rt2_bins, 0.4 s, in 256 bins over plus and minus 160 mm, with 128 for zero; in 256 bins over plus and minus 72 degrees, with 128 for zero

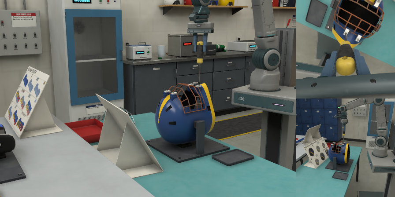R 450 -131 1213, -1 0 -100, 31 -95 0, 31. Base. Camera 1719 821 1331, -68 -70 -22, -71 70 -1

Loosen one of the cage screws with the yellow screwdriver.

0 131 126 128 128 129 213 205 128 128 128
